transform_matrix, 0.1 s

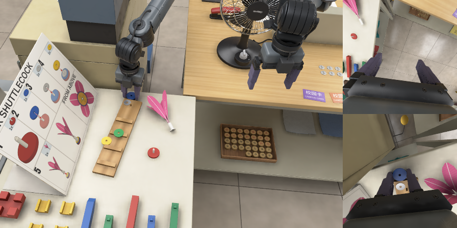R 241 -396 19, 0 0 -100, 26 97 0, 37. L 465 -4 300, 0 0 -100, 0 100 0, 94. Base. Camera 1069 -350 917, -63 8 -77, 7 100 5
right matrix: -0.967 0.256 0.002 0.241 0.256 0.967 -0.001 -0.396 -0.002 0.000 -1.000 0.019; gripper: 0.037
left matrix: -1.000 0.000 0.000 0.465 0.000 1.000 0.000 -0.004 0.000 0.000 -1.000 0.300; gripper: 0.094
base: 0.000 0.000 0.000

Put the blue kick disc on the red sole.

right matrix: -0.967 0.256 0.002 0.249 0.256 0.967 0.000 -0.393 -0.002 0.000 -1.000 0.048; gripper: 0.031
